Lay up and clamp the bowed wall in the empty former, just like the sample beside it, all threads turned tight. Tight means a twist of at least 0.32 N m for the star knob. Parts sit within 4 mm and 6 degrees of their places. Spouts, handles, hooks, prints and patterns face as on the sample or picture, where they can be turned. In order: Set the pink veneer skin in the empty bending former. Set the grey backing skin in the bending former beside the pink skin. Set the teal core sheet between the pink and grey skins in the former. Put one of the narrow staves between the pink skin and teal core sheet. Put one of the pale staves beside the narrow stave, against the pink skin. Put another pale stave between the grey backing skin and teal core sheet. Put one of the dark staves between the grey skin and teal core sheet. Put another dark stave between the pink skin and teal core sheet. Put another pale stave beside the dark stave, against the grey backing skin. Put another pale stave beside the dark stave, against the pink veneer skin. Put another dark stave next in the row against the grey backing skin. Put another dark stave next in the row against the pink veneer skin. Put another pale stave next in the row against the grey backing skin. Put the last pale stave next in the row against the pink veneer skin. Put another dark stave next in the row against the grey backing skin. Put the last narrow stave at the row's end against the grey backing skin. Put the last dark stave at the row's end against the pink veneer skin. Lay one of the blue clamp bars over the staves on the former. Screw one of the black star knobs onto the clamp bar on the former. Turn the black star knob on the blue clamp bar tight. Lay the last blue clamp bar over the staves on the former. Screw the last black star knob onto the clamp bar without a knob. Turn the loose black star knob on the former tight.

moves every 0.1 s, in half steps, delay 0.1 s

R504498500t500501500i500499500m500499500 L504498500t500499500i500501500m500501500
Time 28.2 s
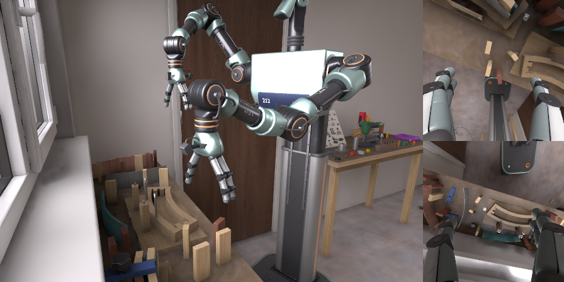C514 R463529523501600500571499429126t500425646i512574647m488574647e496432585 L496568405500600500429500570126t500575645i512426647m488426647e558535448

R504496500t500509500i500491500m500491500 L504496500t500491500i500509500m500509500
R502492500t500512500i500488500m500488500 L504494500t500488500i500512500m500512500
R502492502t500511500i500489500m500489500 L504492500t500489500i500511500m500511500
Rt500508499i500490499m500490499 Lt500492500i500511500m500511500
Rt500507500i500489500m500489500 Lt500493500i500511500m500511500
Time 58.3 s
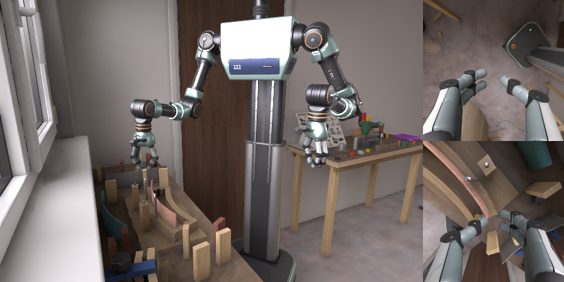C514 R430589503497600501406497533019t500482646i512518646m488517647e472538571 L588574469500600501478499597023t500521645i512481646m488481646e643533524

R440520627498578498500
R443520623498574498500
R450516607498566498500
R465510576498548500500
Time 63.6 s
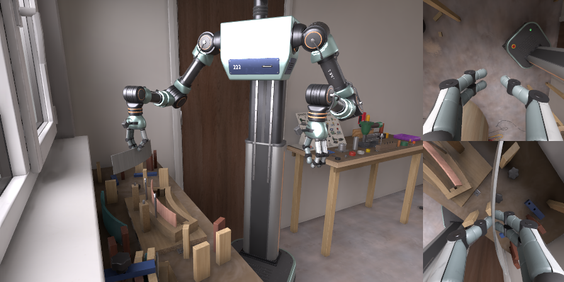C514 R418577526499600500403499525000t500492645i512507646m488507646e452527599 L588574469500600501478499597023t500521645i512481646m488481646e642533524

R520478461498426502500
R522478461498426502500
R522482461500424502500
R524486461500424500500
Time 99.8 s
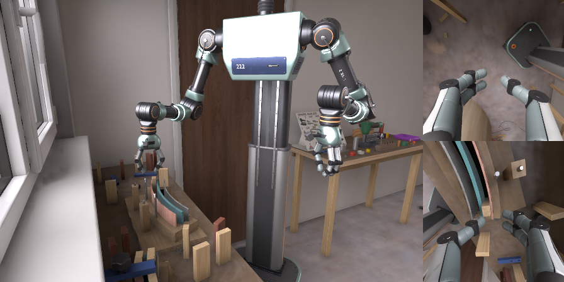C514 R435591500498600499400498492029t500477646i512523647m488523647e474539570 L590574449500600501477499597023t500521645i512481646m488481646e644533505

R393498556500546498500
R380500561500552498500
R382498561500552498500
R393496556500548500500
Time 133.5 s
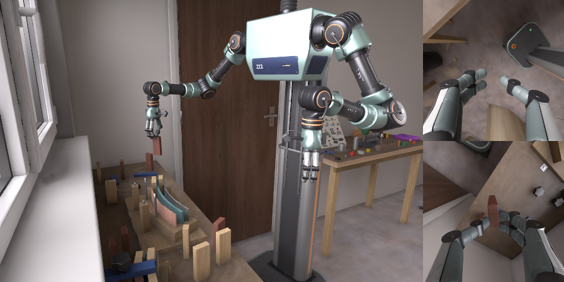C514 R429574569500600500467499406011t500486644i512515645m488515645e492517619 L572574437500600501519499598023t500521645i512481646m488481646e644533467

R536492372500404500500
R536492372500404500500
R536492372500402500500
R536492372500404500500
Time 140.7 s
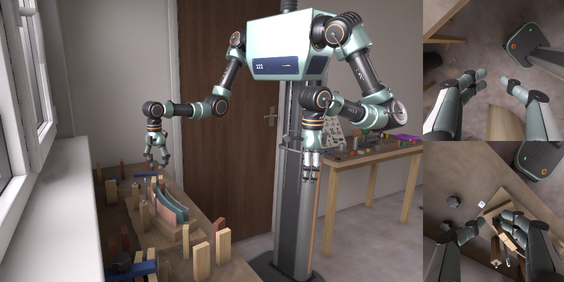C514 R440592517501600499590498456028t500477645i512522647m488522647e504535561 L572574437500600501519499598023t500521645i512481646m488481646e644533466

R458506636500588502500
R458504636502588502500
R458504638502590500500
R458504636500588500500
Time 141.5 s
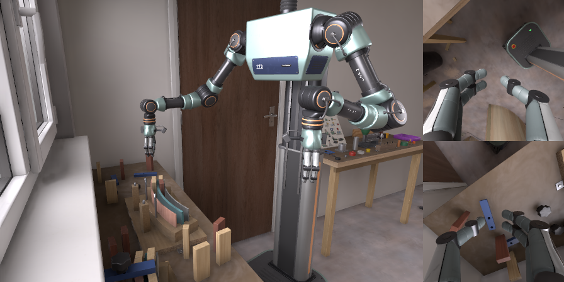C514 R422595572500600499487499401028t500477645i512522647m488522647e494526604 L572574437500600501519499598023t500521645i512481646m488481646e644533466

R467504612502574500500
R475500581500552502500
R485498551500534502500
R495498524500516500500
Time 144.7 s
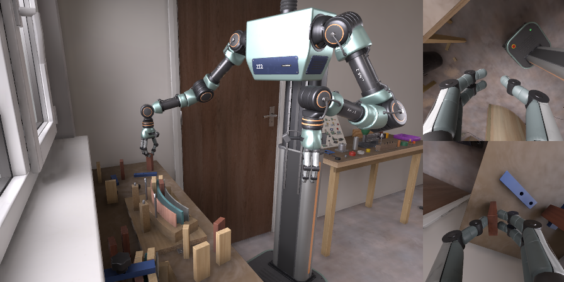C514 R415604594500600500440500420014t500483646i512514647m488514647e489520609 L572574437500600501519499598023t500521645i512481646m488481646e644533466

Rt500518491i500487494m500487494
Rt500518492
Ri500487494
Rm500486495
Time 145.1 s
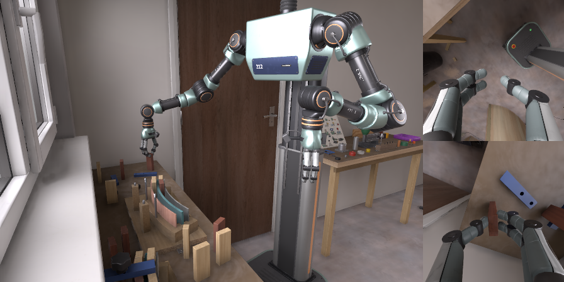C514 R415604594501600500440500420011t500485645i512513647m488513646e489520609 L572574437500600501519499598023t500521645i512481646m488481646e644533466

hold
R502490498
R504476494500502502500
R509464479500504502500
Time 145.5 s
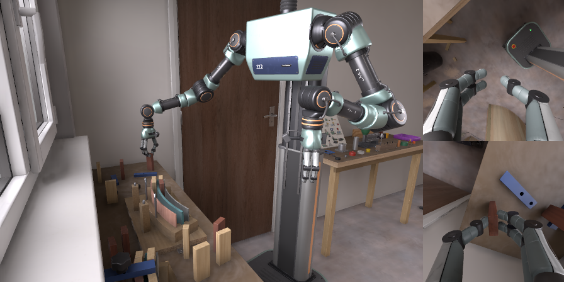C514 R415604594500600500440500420011t500485645i512513646m488513647e489520610 L572574437500600501519499598023t500521645i512481646m488481646e644533466

R515460457500506500500
R522458425500510500500
R530458396500516500500
R535456374500518500500
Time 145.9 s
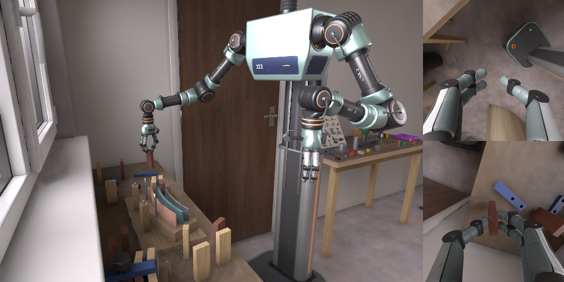C514 R417596586500600500436500423011t500485645i512513646m488513647e491521611 L572574438500600501519499598023t500521645i512481646m488481646e644533466

R536456368500518500500
R536456366498518502500
R536456368498520502500
R538456368498520500500
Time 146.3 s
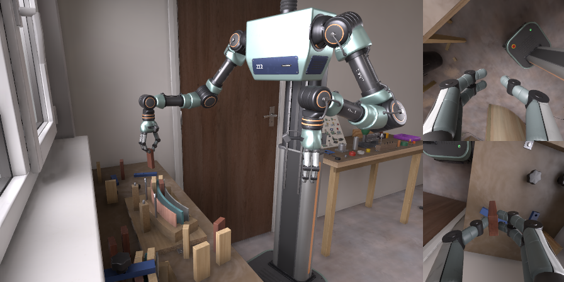C514 R424588559499600500427499432011t500485645i512513646m488513647e493528599 L572574437500600501519499598023t500521645i512481646m488481646e644533466

R538456368500518500500
R538456368500518500500
R538456366500518500500
R536458368498518500500
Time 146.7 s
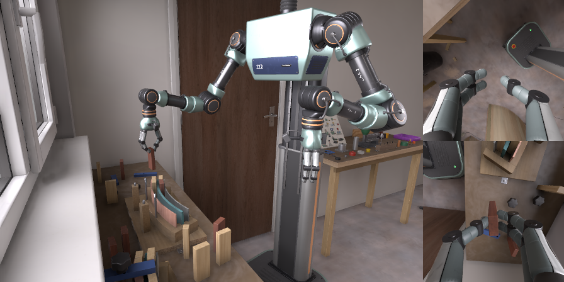C514 R432579532499600500418499442011t500485645i512513646m488513647e497533577 L572574437500600501519499598023t500521645i512481646m488481646e644533467

R536460366498520500500
R536470370500520502500
R538482368500518502500
R538494370500518502500
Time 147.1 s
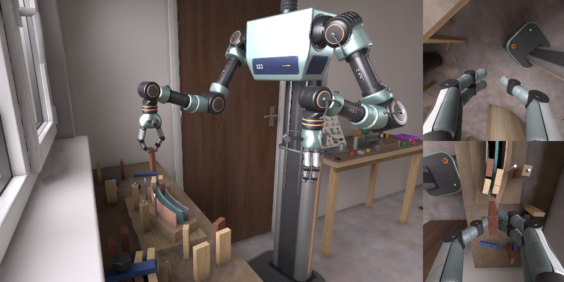C514 R439572504498600499411498454011t500485645i512513646m488513647e501530553 L572574437500600501519499598023t500521645i512481646m488481646e644533467

R533500382498516502500
R525504407498514502500
R515510443498508500500
R508512472498504500500
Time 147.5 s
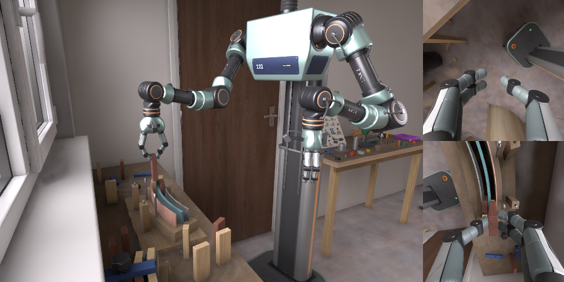C514 R445572480498600500407498465011t500485645i512513646m488513647e504522535 L572574437500600501519499598023t500521645i512481646m488481646e644533467

hold
hold
hold
hold
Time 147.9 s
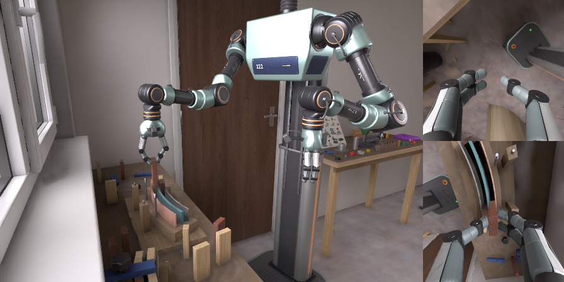C514 R446573476498600499406497466011t500485645i512513646m488513647e504520533 L572574437500600501519499598023t500521645i512481646m488481646e644533466

hold
Ri500487495m500485494
R500498506
hold
hold
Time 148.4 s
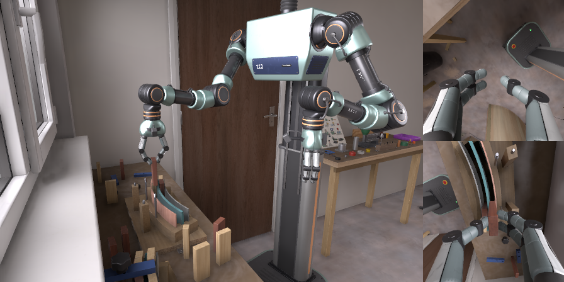C514 R446573476498600499406497466011t500485645i512513646m488513647e504521533 L572574437500600501519499598023t500521645i512481646m488481646e644533466

hold
hold
R500502502502500500500
R500504502504498500500
R500506502
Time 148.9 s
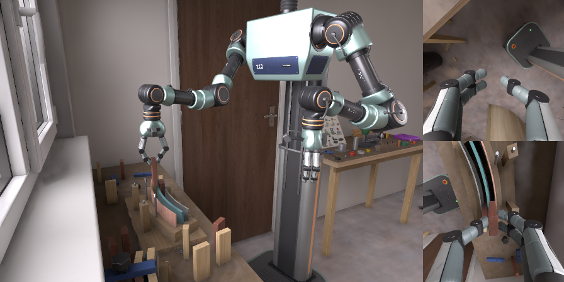C514 R446574477498600500406498466011t500485645i512513646m488513647e504520533 L572574437500600501519499598023t500521645i512481646m488481646e644533466

R502508502
R500510504
R502512504
R502510504
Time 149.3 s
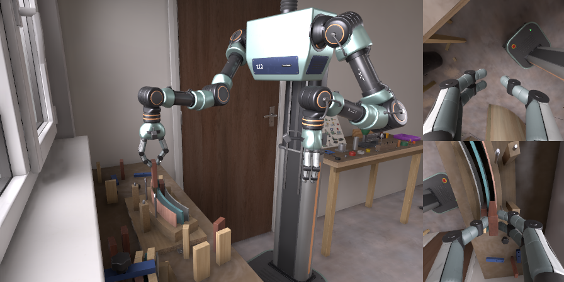C514 R446576477498600501406498465011t500485645i512513646m488513647e504520533 L572574437500600501519499598023t500521645i512481646m488481646e644533466

R502510502
R500510502
R500510502
R500510502
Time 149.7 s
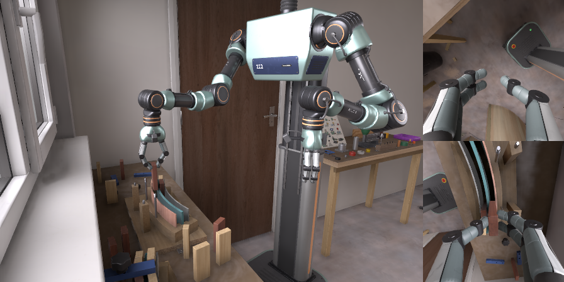C514 R446579477498600501406498465011t500485645i512513646m488513647e504520533 L572574437500600501519499598023t500521645i512481646m488481646e644533466

R502510504
R502506504
hold
hold
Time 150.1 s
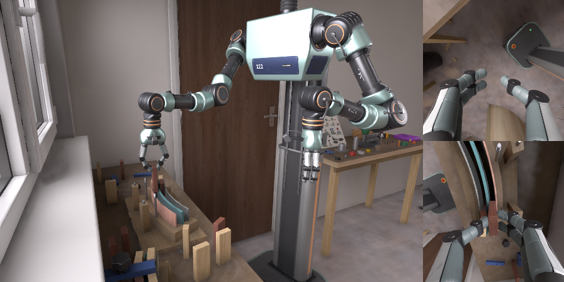C514 R446581477498600501406498465011t500485645i512513646m488513647e503520533 L572574437500600501519499598023t500521645i512481646m488481646e644533466

R500498502
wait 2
R502508502
R502520504
R502540504t500516493m500485493
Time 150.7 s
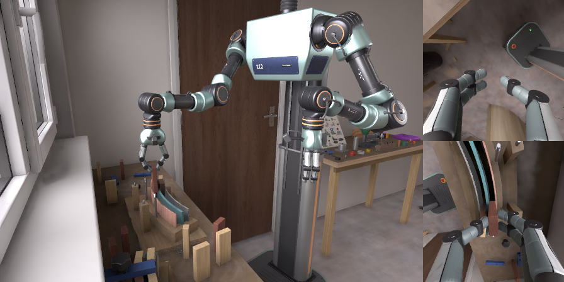C514 R446581477498600501406498465011t500485645i512513646m488513647e503520533 L572574437500600501519499598023t500521645i512481646m488481646e644533466

R500556504
R500566504
R500566504
R500550502
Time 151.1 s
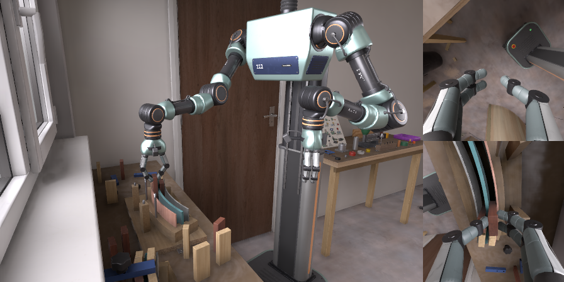C514 R446592477498600501406498465011t500485645i512513646m488513646e501519533 L572574437500600501519499598023t500521645i512481646m488481646e644533466

R502528502
R502512502
R502502504
hold
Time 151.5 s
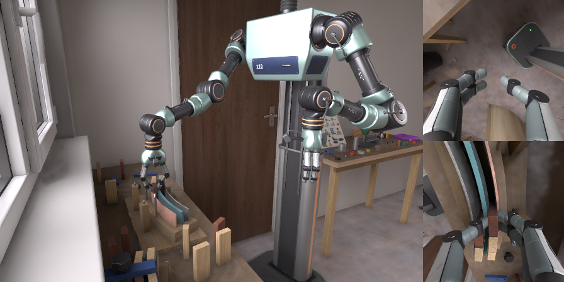C514 R446600477498600501406498465011t500485645i512513646m488513646e499516532 L572574437500600501519499598023t500521645i512481646m488481646e644533466

hold
Rt500512495i500490496m500489495
Rt500504499i500496499m500496499
Rt500499500i500501500m500501500
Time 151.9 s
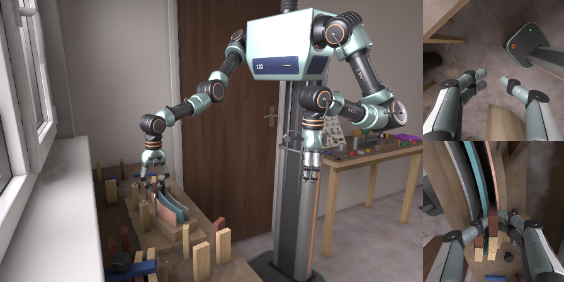C514 R446600477497600501406498465011t500485645i512513646m488513646e499516532 L572574437500600501519499598023t500521645i512481646m488481646e644533466

Rt500498500i500502500m500502500
Rt500497500i500503500m500503500
Ri500503500m500503500
Rt500498500
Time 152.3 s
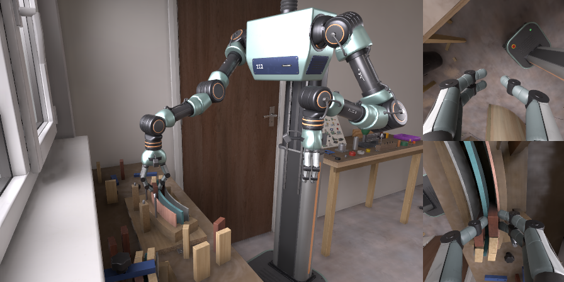C514 R446600477498600501406498465017t500482645i512516647m488515647e499516532 L572574437500600501519499598023t500521645i512481646m488481646e644533466

Rt500499500i500502500m500503500
Ri500502500
hold
hold
R502484502t500496500i500504500m500504500
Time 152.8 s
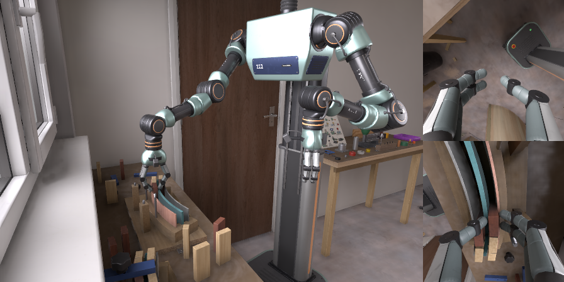C514 R446600477498600501406498465021t500480646i512519647m488519647e499517532 L572574437500600501519499598023t500521645i512481646m488481646e644533466

R500466502
R500446506
R497436512500496500500
R492444526500490500500
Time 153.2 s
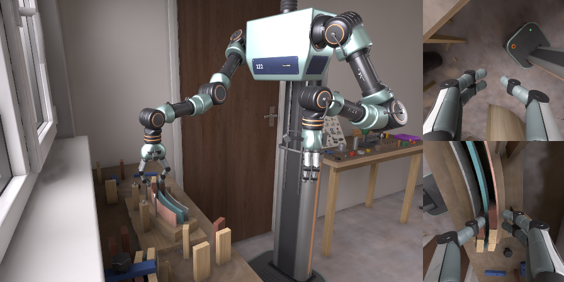C514 R446593477498600501406498465028t500477646i512522647m488522647e501519533 L572574437500600501519499598023t500521645i512481646m488481646e644533466

R481466543502484500500
R468486572502476498500
R454496595500466498500
R445506617500458498500
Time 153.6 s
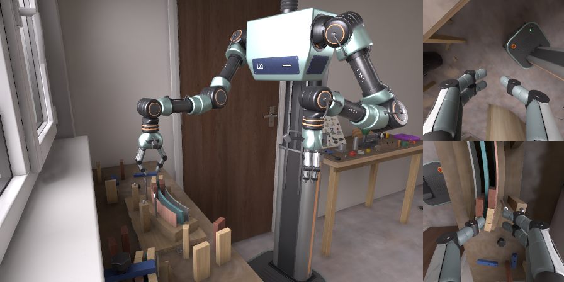C514 R441586488498600501412499453029t500476646i512522647m488522647e502523539 L573574437500600501519499598023t500521645i512481646m488481646e644533466

R441510623500454498500
R441512625500454498500
R441512625500454500500
R443512625500454500500
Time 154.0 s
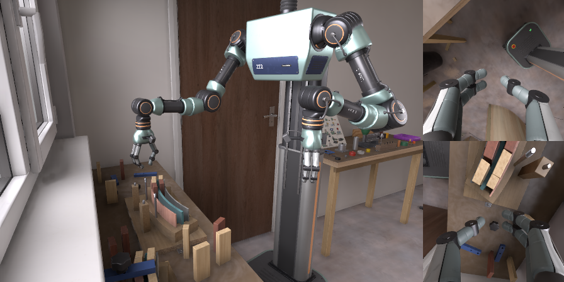C514 R428589512499600500431499427029t500476646i512523647m488522647e496528555 L572574437500600501519499598023t500521645i512481646m488481646e644533466

R443510621500454498500
R441512625502452498500
R441512621500454500500
R447512613500458500500
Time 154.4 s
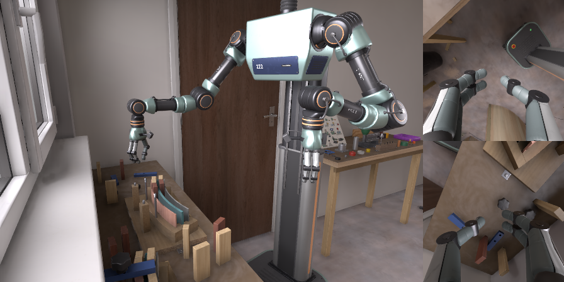C514 R416592537499600500459500409029t500476646i512523647m488522647e488527572 L572574437500600501519499598023t500521645i512481646m488481646e644533466

R454508599500462500500
R468504572502472500500
R481502543502482500500
R493500520
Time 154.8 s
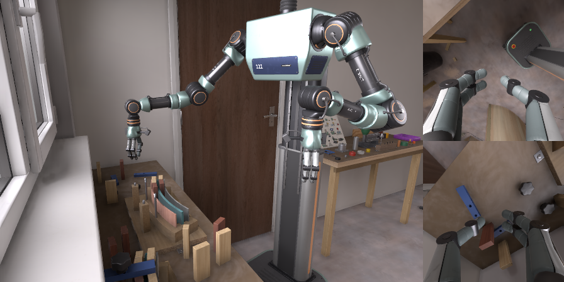C514 R407594555500600500481500402029t500476646i512523647m488522647e481522582 L572574438500600501519499598023t500521645i512481646m488481646e644533466

hold
R502498500
hold
B500500501
B499495508
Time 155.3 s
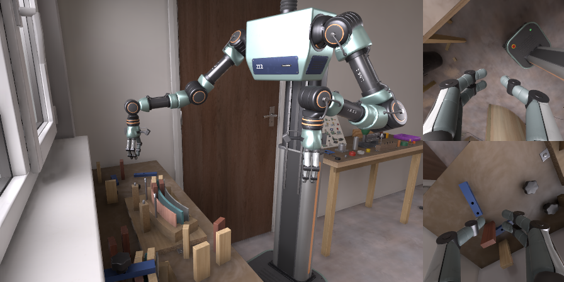C514 R406594557500600500483500401029t500476646i512523647m488522647e480521582 L572574437500600501519499598023t500521645i512481646m488481646e644533466

B498487521
R502498502 B496477537
B495469550
B494462561
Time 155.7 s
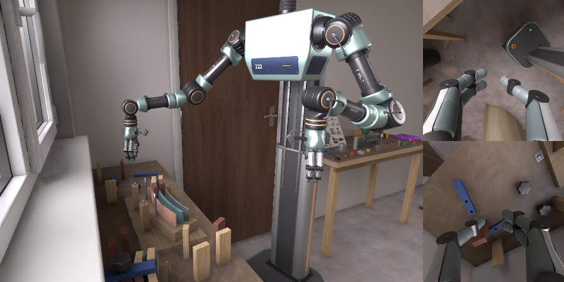C514 R404593550499600501489501401029t500476646i512523647m488522647e476521580 L576574440500600501513499599023t500521645i512481646m488481646e646533474

B494457570
B494454574
B494453577
B494454576
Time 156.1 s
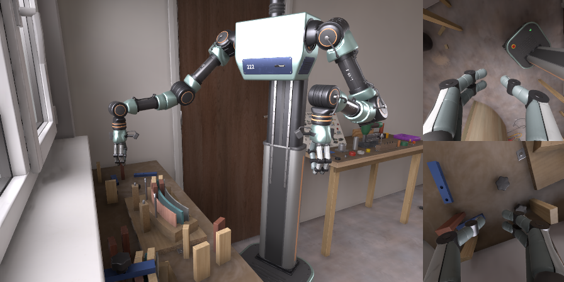C514 R397594531500600500508500400029t500476646i512523647m488522647e462521573 L587574455500600501494499600023t500521645i512481646m488481646e649533501

B495457570
B495463561
B496470549
B496478537
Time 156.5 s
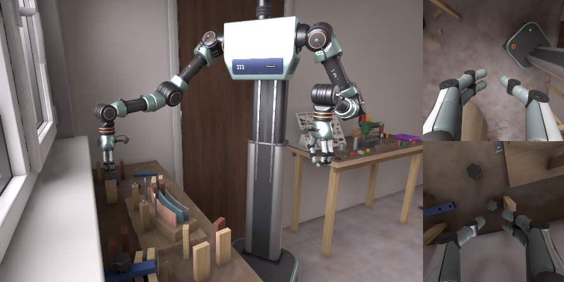C514 R393594508500600500527500404029t500476646i512523647m488522647e449521563 L594574472500600500474500597023t500521645i512481646m488481646e646533529

B498488520
hold
hold
hold
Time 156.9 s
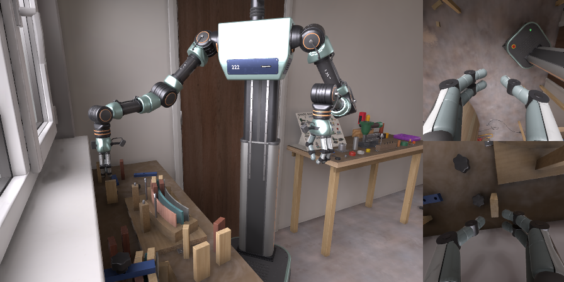C514 R393594500500600500534500406029t500476646i512523647m488522647e445521558 L596574478500600500467500595023t500521645i512481646m488481646e645533539

hold
hold
hold
R500506502
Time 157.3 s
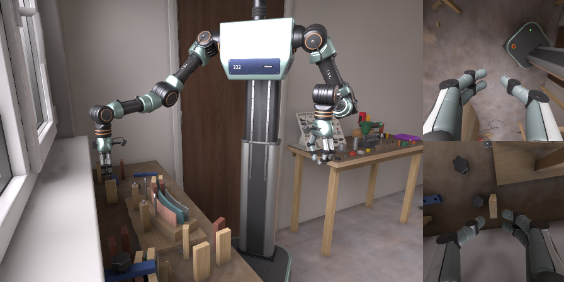C514 R393594499499600500534501406029t500476646i512523647m488522647e445521558 L597574478500600501468499595023t500521645i512481646m488481646e645533539

R500516500
R502532500500498498500
R502542500t500503500i500497500m500497500
R502538500t500505499i500496499m500496499
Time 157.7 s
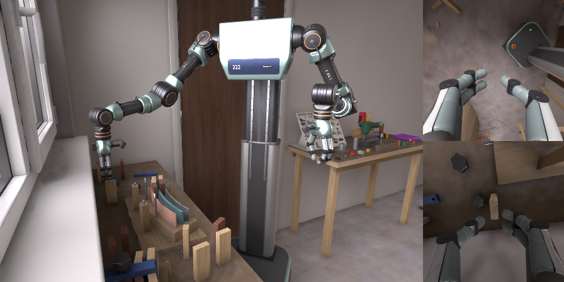C514 R393598500500600500534500406029t500476646i512523647m488522647e445520556 L596574478500600501468499595023t500521645i512481646m488481646e644533539

R500524502t500502500i500498500m500498500
R500510502t500506498i500495499m500495499
Rt500499500i500500501m500500501
Rm500501500
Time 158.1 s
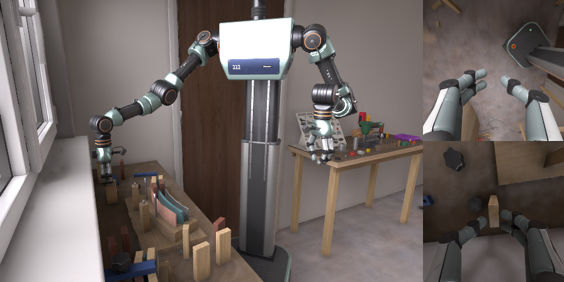C514 R393604500501600500535500406022t500480645i512519646m488519646e445518553 L596574478500600501468499595023t500521645i512481646m488481646e645533539

Rt500502501i500497500m500497500
R502498502i500494500m500495500
hold
Rt500505500i500495500m500495500
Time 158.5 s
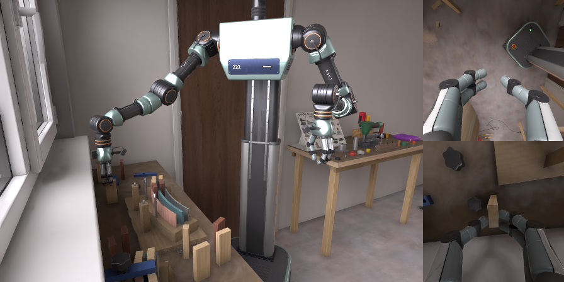C514 R393604499500600500535500406016t500483645i512516647m488516647e446518552 L596574478500600501468499595023t500521645i512481646m488481646e645533539

Rt500500501i500499500m500495500
Rt500503499i500496499m500497499
Rt500510496i500491497m500493497
Rt500517492i500487494m500489495
Rt500518492i500487494m500488495
Ri500486494m500487495
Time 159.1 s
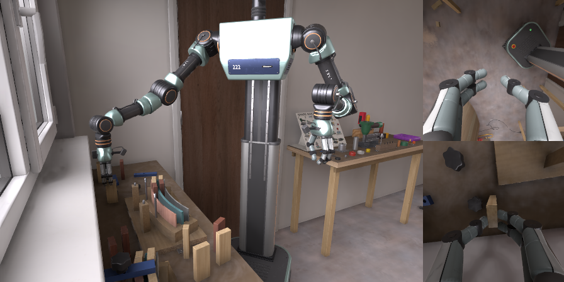C514 R393604500501600500535500406012t500484645i512513647m488513647e446518552 L596574478500600501468499595023t500521645i512481646m488481646e645533539

hold
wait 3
R504496500498500500500
hold
hold
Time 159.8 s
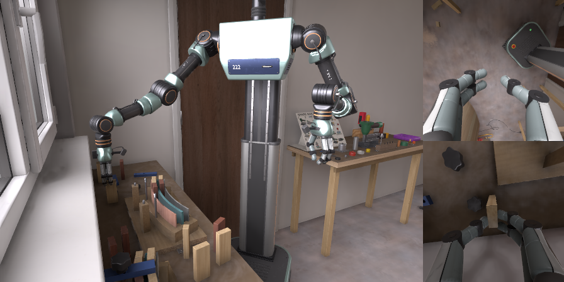C514 R393604499501600500535500406011t500485645i512513646m488513646e446518553 L596574478500600501468499595023t500521645i512481646m488481646e645533539

hold
R504482498500498500500
R510462495500492500500
R529440482500478500500
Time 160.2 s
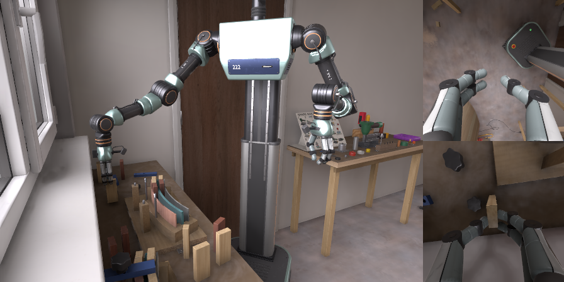C514 R393602499501600500536499407011t500485645i512513646m488513646e446519554 L596574478500600501468499595023t500521645i512481646m488481646e645533539

R550426467500462500500
R571412452500444500500
R583406449500434500500
R591402447500428498500
